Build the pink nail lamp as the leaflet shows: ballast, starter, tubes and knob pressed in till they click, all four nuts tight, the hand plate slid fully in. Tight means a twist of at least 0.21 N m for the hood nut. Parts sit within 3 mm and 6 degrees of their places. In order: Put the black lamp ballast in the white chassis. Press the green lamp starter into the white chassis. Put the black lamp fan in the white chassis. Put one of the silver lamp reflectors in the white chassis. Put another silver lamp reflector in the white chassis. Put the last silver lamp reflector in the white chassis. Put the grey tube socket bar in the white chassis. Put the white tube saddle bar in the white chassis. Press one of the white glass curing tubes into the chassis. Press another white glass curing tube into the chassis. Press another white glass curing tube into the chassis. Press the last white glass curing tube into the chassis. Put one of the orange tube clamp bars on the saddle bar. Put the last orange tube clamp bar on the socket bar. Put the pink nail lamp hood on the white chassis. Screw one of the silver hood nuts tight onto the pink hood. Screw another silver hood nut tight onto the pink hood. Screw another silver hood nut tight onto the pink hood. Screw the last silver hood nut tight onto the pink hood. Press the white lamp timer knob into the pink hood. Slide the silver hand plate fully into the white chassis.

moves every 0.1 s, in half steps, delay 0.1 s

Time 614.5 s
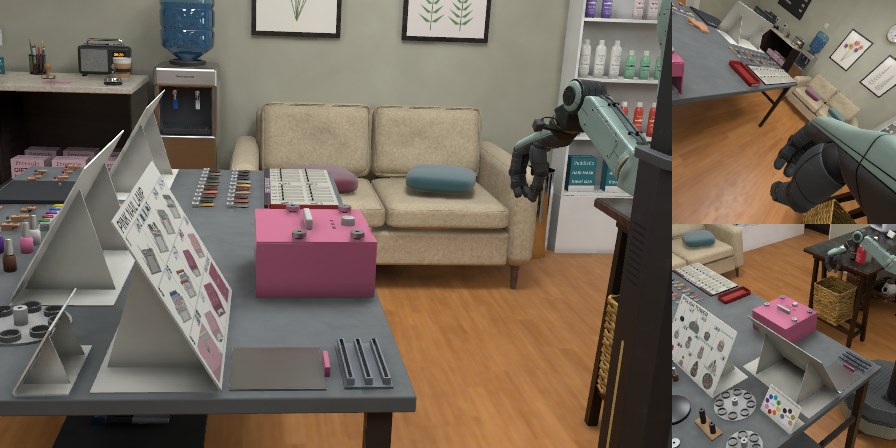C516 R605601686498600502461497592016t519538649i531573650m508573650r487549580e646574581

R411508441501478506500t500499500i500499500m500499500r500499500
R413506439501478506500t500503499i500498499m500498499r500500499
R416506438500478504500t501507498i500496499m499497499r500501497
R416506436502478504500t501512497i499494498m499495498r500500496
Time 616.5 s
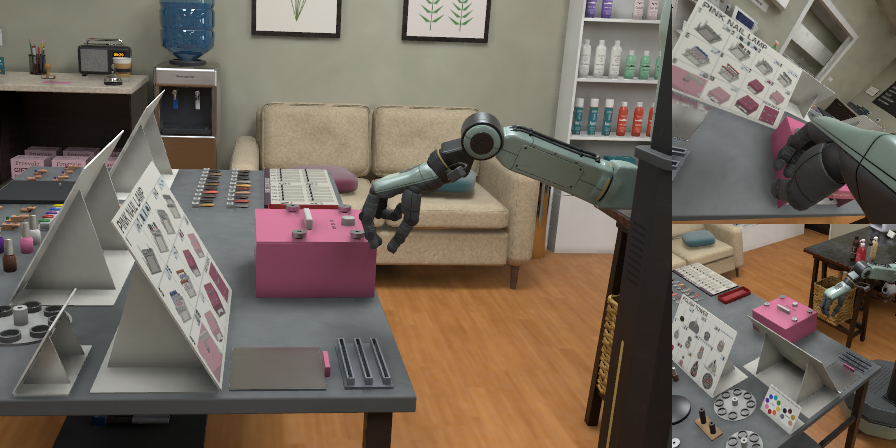C516 R523608603484599503406484531013t519540649i531572650m509572650r487548580e646574593

R453506405500478504500
R455506403500478504500
R457504403500478504500
R461504404500478502500
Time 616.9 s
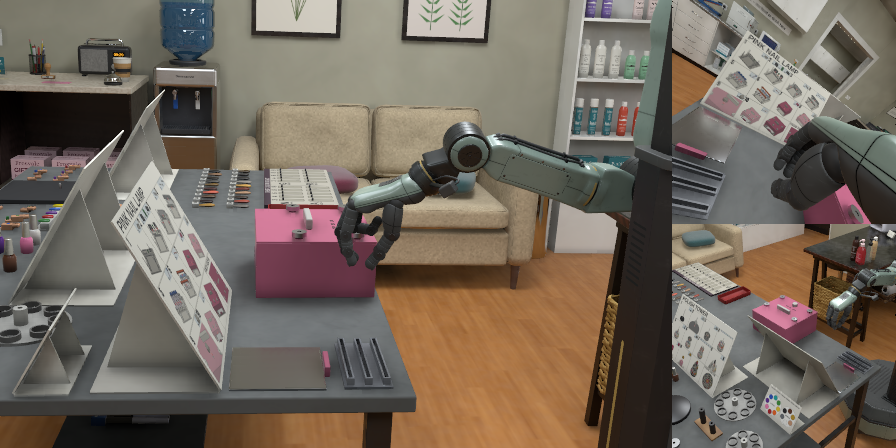C516 R512610581481598501403481515013t519540649i531572650m509572650r487548580e637574592

R463508402500480502500
R465514402500480504500
R469524411500480504500
R477544431500484502500
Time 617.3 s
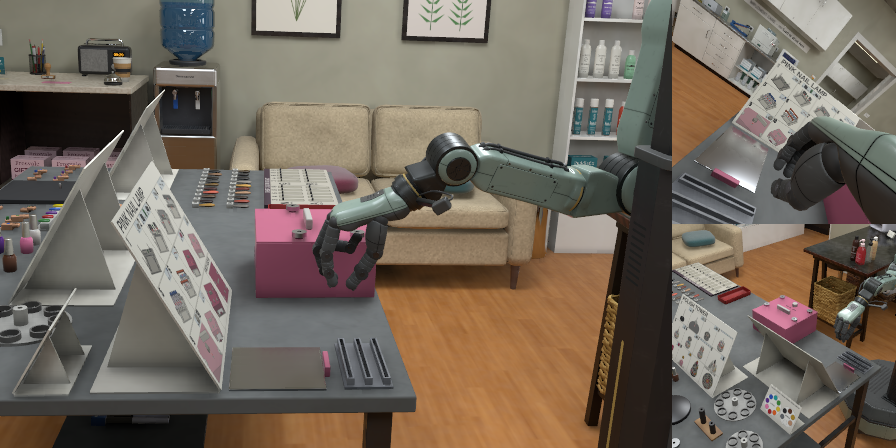C516 R504612559480598499402480499013t519540649i531572650m509572650r487548580e627573588

R483564452500490502500
R490566475
R497556492498498502500
R500540500
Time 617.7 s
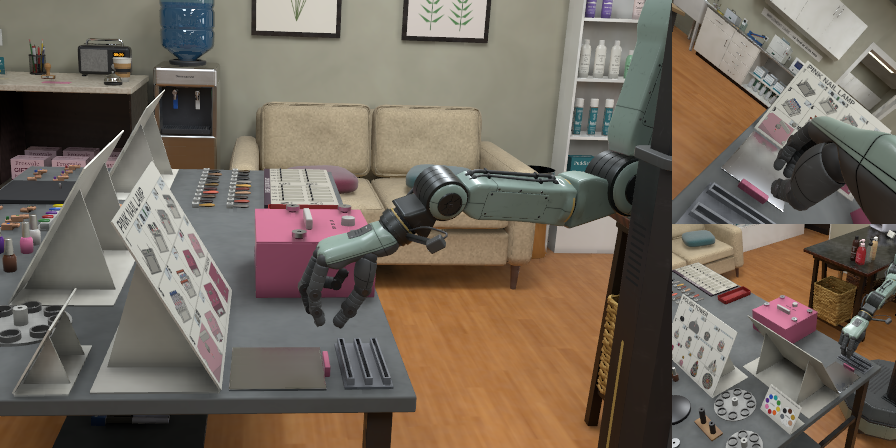C516 R500624548479598499403479491013t519540649i531572650m509572650r487548580e622572585

R500524502
R500510500
R500504500
hold
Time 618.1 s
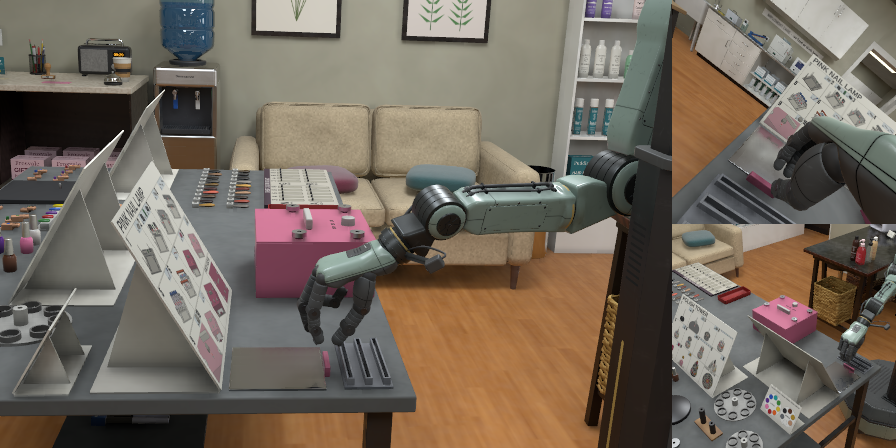C516 R500630548478598498403478490013t519540649i531572650m509572650r487548580e622572585

hold
hold
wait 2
R501508494
R503518488500500502500
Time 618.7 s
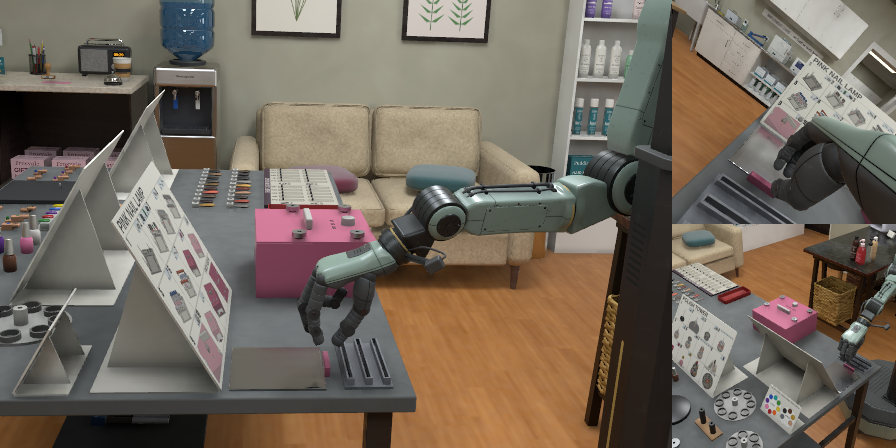C516 R500630548478598498403478490013t519540649i531572650m509572650r487548580e622572585

R503528488500500504500
R503534490
R501526494
R500518498
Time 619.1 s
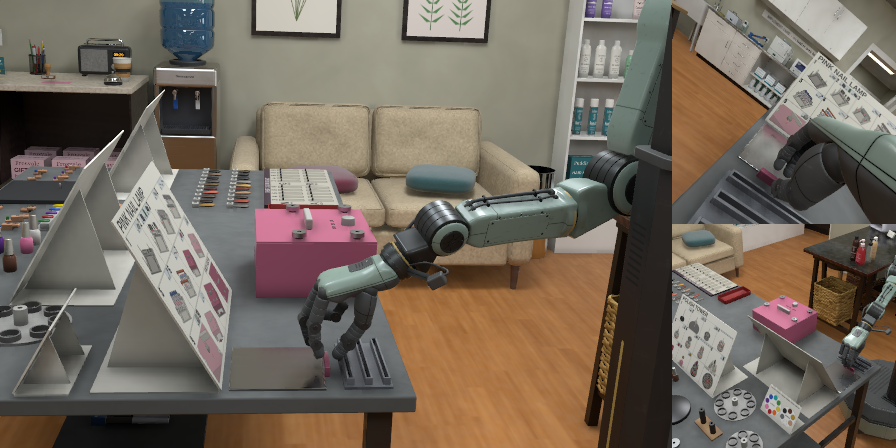C516 R500636545477597498403477490012t520541649i531572650m509572650r487548580e621572585

hold
Rt500499500
hold
Rt500504500i500497500m500496500
Ri500496500m500495500
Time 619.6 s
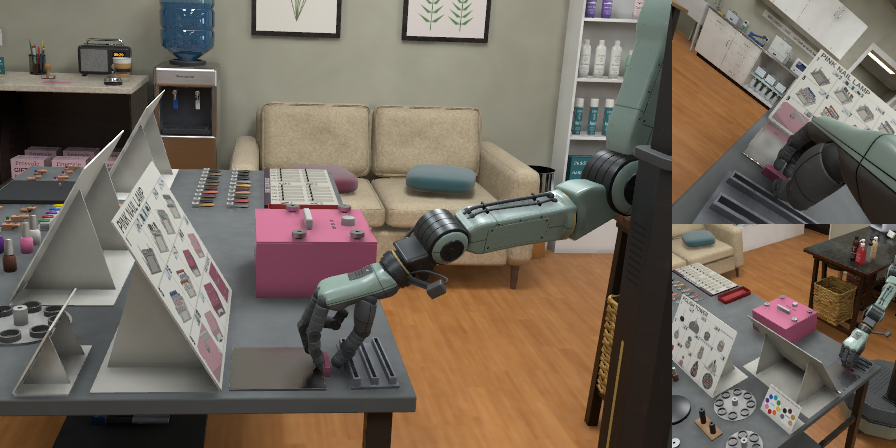C516 R500638545477597498403477490012t520541648i531572650m509572650r487548580e621572584

Rt500504500i500495500m500494500
Rt500499500i500495500m500499500
Rt501510496i499496498m499495497r500500499
Rt502522492i498492496m499490495r500500496
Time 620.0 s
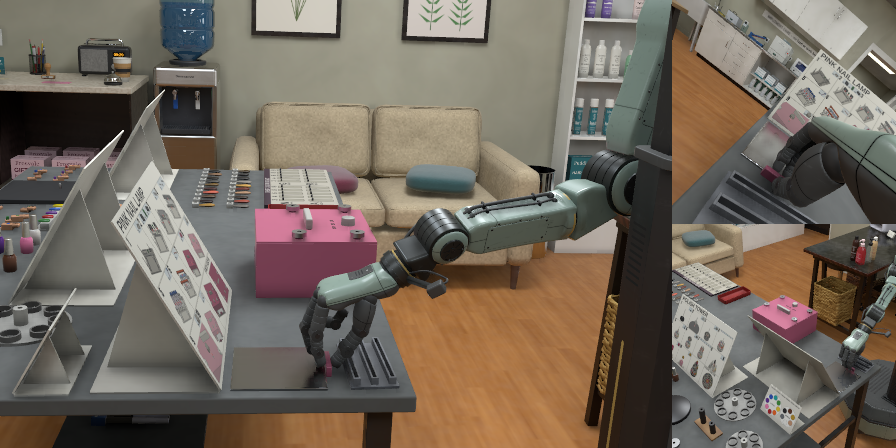C516 R500638545477597498403477490007t520542649i531568650m509568651r487548580e621572584

Rt504531487i497488494m499487493
Rm499487493r500500496
Rt503528488r500500497
Ri498487495m498486493r500500497
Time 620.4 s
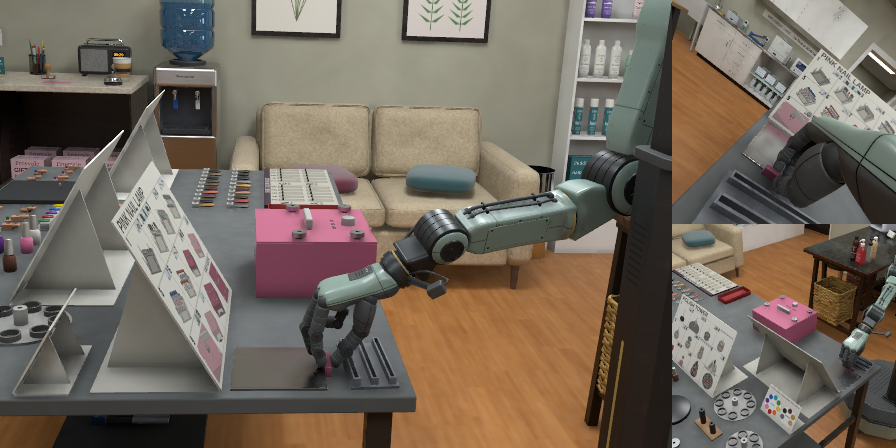C516 R500639545477597498403477490003t520545648i530568649m509568650r487549576e621572584

R500496500r500501497
R500484500
R500466500r500501497
R500438500
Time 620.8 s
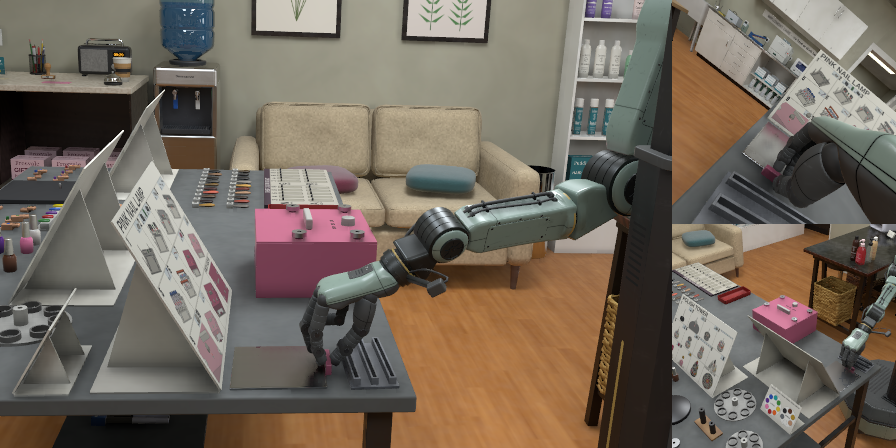C516 R500637545477597498403477490003t519546648i530568649m508568650r487549572e621572585

R502414502r500501497
R503404506
R507408515
R518430538t503527489r500501499
